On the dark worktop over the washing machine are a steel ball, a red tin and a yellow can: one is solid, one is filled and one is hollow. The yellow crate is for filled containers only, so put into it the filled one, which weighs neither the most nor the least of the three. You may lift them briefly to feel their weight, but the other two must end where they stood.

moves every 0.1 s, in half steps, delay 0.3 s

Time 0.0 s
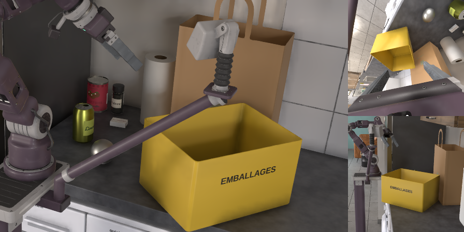C524 R484617592565571526454510588110e412585521

hold
R498504510500502504500
R496512526503508510496
R493520547504514517500
R489526562506518524500
R487530572506520528500
R485534578508522531496
R484534582508522531500
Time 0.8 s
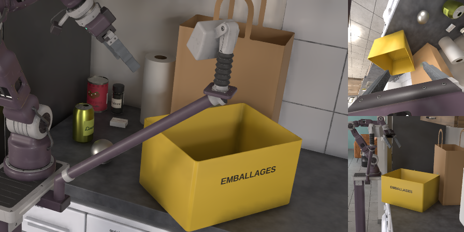C524 R483620599561576523460505591106e413581527

R483534583508522531500
R483536583508522529500
R482536581508522529495
R480538585509522531500
R480538586509522531500
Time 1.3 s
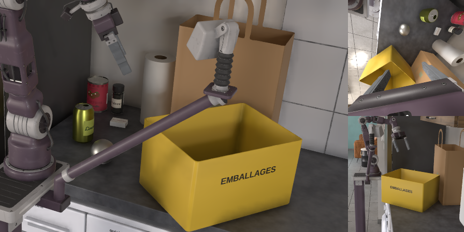C524 R479629620543589517480491598102e421570551

R480538586508522529500
R480538586508522529497
R479540588509522531500
R479540588509522531500
R478540590510522530500
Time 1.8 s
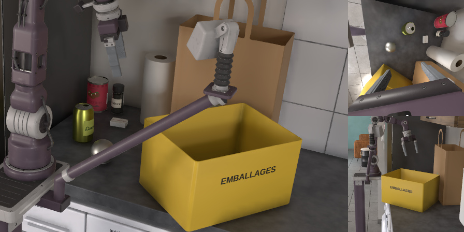C524 R474639641521596516504483598094e429568574

R478540590510522530500
R478542592510522530500
R476542591510522530500
R476542591509522531500
R477542594509522531500
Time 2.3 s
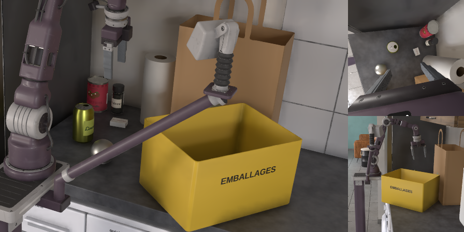C524 R469650664499598520529481594094e437572596

R476544596510524530500
R474546595510524530500
R474546597510524530500
R476546596510522530500
R476544596510522530500
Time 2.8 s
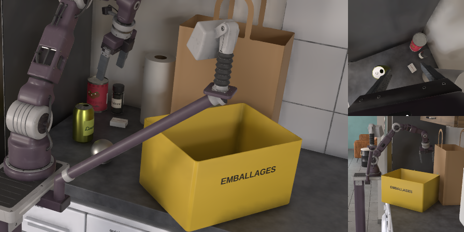C524 R463661688478593529552486584094e446583615

R478542592508522529500
R482534575509518523500
R486524553507512515500
R493512529505506508500
R498504516503504503500
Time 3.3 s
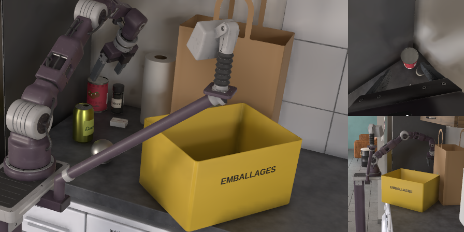C524 R457673712462583540570498572094e454600631

R500500506
hold
R499500502
hold
hold
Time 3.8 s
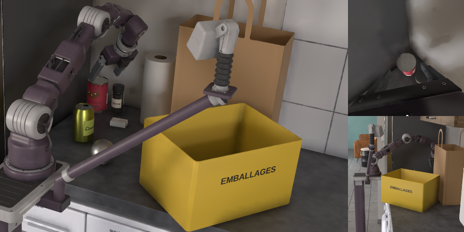C524 R455676717459580544573500568094e456606635

R499502502
R494516510
R486532520499498502500
R479546526
R476550529500498500500
R477548527
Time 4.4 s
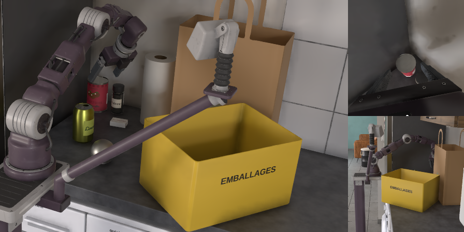C524 R454678719459580544573500568094e456607636

R477544526
R482534519
R489526513502500501460
R495514509502500501460
R496506505500500500460
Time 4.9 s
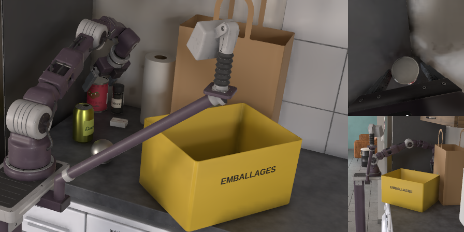C524 R448690726458580543572501570094e454617643

hold
R500500500500500500460
R501500498500500500490
R500500500500500500490
R500500500500500500490
hold
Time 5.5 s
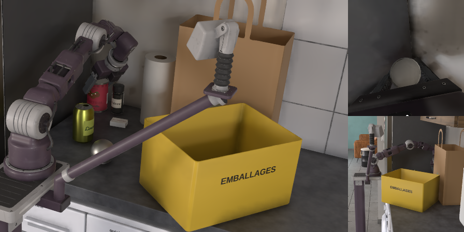C524 R447692727458580543572500570074e453620644

hold
R500476494500504500500
R499448485500506500500
R498416478501510498500
R499398470500514500500
R507392460500520500500
R522398448500524500500
R537410437497530501500
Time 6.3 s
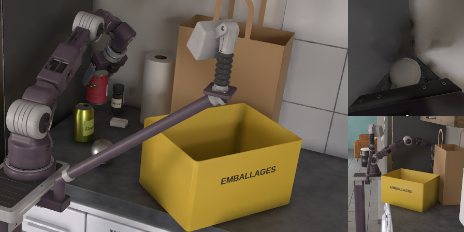C524 R447681724461580546576500565074e451611640

R551424428497536501500
R560436422497538501500
R562446421498538499500
R567452419496540499500
R567458419496540500500
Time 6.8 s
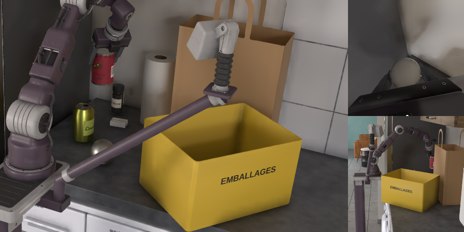C524 R455658709474580554590500543074e446588622

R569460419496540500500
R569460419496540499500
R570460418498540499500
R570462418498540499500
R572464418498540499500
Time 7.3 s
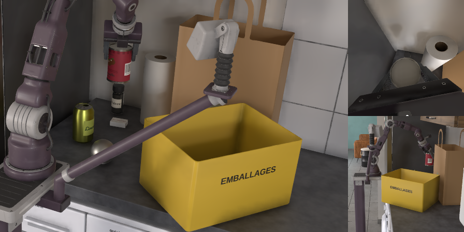C524 R472647688494582558600501509074e441576604

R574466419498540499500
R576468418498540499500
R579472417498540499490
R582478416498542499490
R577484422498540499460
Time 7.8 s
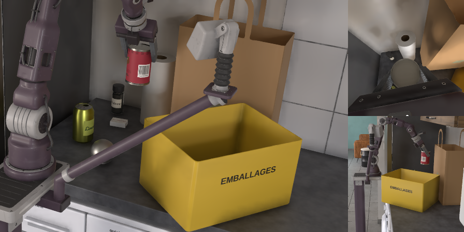C524 R490638667514582555597501475072e437570590

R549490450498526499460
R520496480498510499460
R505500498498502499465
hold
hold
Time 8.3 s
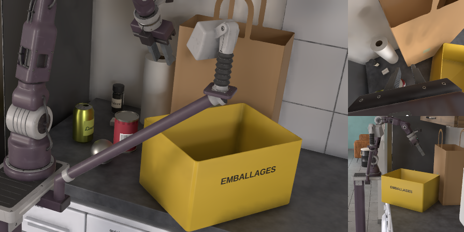C524 R506634650529582549585501448025e436569583

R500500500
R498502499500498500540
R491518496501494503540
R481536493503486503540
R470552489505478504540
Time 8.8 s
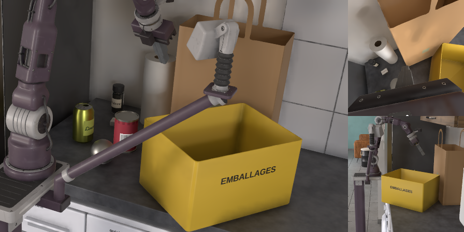C524 R506634650529583548585500448000e436569583

R460562487505472504540
R453566488505468504540
R452566490506466502540
R452570492504464500526
R452576497503464499500
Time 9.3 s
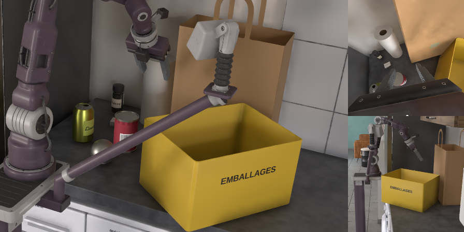C524 R499646648518581555593504463075e437569582

R455584500503466497500
R459590501501470496500
R465588502500474496500
R471582504500478496500
R480562501500486496500
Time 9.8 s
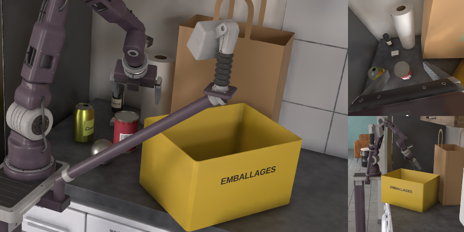C524 R487666647502579562600503493110e443571586

R489538500499492497500
R496518500501496498500
R497510501500498500500
hold
hold
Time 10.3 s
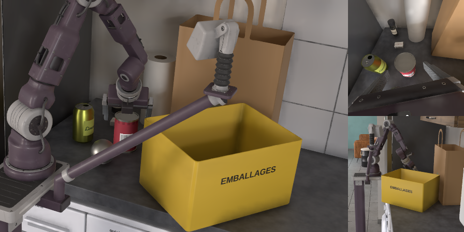C524 R481682648496579561600500506110e455576594

R500500500
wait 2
R500514511
R500530523
R499540532
R499542532
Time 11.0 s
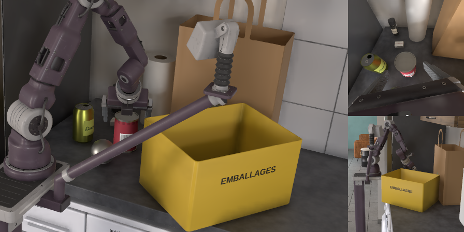C524 R481682648496579561600500507110e456577595

R499540532
R497536529
R498530523
R498520516500500500460
R498510510500500500460
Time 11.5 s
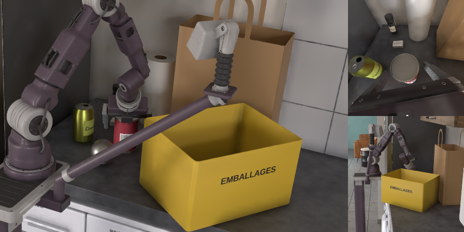C524 R481693656496579561600500507110e463583603

R500504504500500500460
hold
hold
hold
R500500500500500500460
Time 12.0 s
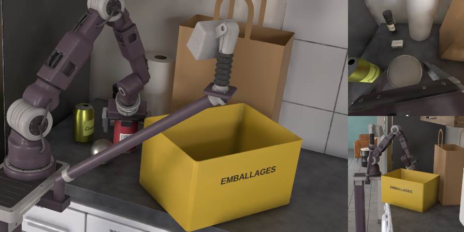C524 R481697659496579561600500507110e466586607

R500500500500500500460
R500500500500500500490
R500500500500500500490
R500500500500500500490
hold
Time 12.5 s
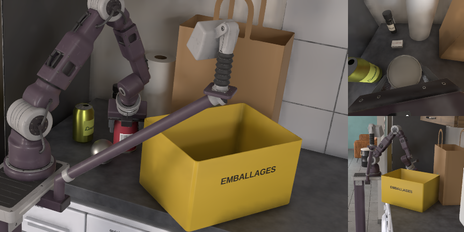C524 R481697659496579561600500507074e467586607

R500496500
R505478498
R511454494501504498500
R519428490501508498500
R527408487500512500500
R540400485502518501500
R553404484503524499500
R565410482501528498500
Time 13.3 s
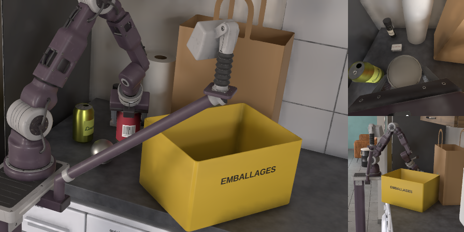C524 R483686657498579561600500503074e461581602

R570414480500532500500
R573416477503534499500
R578418476503536499500
R578424474501538498500
R582426471501538498500
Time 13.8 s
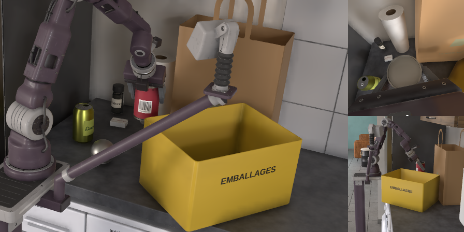C524 R498663652512579560598500480074e447573592

R582432465503538499500
R582438459503538499500
R580448453501538498500
R583454446501538498500
R581464439501538498500e514508518
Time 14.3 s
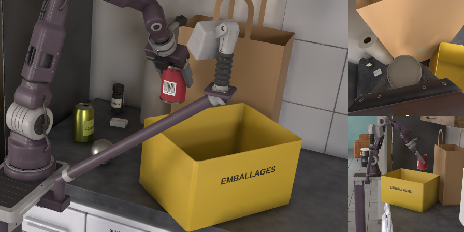C524 R518645644530579554587501450074e443571589

R580474430499536497500
R579484423499536497500
R576492418501536498500
R575500415500536500500
R573506416498532499500
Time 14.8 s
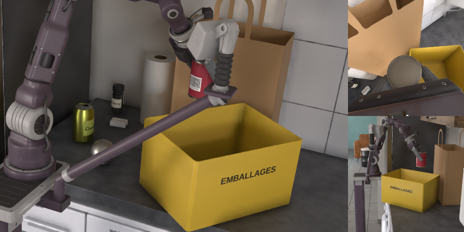C524 R539636628546579541566500425074e447573592

R562518432498528499500
R547530450501520498500
R527534474501512498500
R511530489
R502516501
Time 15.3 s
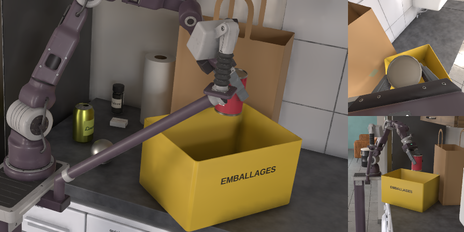C524 R556638609556579526542500409074e457577595

R499506502
hold
hold
R502518501
R506542500
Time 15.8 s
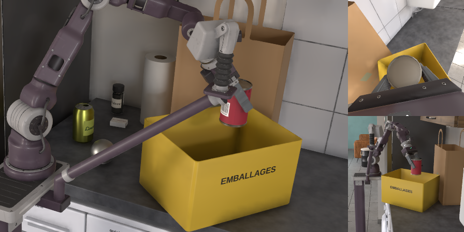C524 R559644607557579524539500408074e461579596

R510568502
R510584502
R510596502
R510598502
R510596502
R510594502e551536500
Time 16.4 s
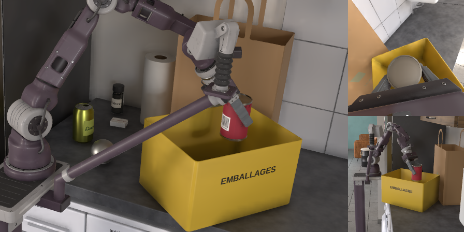C524 R561656607557578525539500408074e466582597

R508582501e548536499
R507568503e540530492
R504550501
R502538501
R502532501
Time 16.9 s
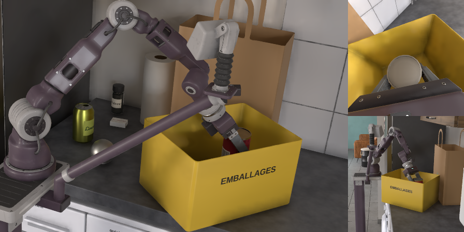C524 R564681608557578524539500408074e479590597

R502530501
R500528500
R498522499
R498514499
R498504499
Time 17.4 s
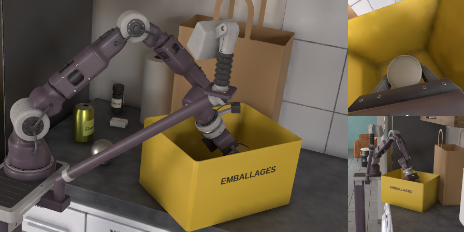C524 R565692608557578524539500408074e486595593

hold
hold
R500502500500500500525
hold
hold
hold
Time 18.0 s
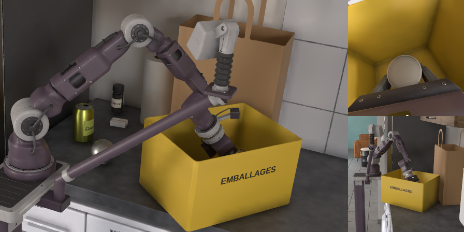C524 R565696608557579524539500408074e488597591

hold
R500500500500500500500
R500496500
R494478498
R487456495
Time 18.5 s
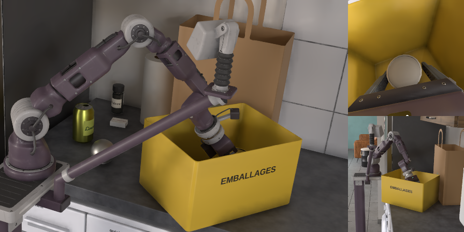C524 R565696608557579524539500408099e488597591

R481434493
R478420490
R478410490
R476404489
R478400491
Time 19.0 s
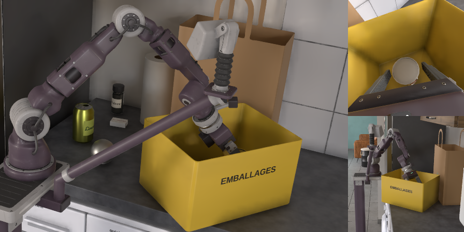C524 R562686607557579524539500408099e482592593

R476396491
R478398490
R480406490
R485428494
R491452496
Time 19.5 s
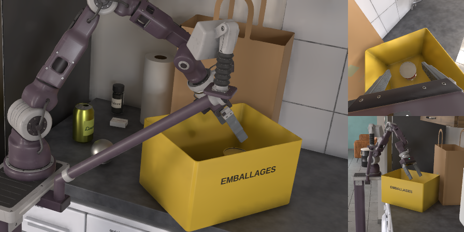C524 R556660604557579524539500408099e465581595

R496476499
hold
hold
R500500500
hold
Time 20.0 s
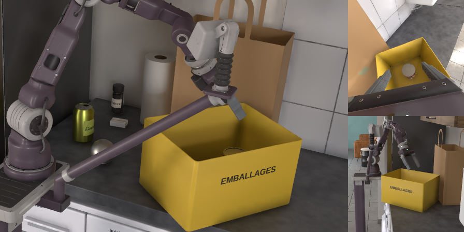C524 R553646603557579524539500408099e457576593

hold
hold
hold
hold
hold
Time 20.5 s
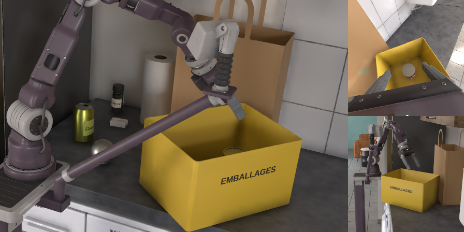C524 R553646603557579524539500408099e457576593

hold
hold
hold
hold
hold
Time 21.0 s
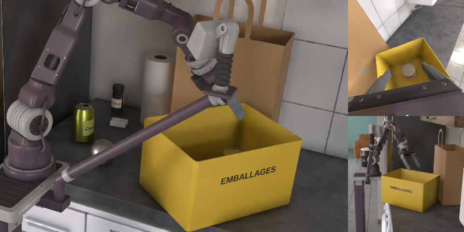C524 R553646603557579524539500408099e457576593

done
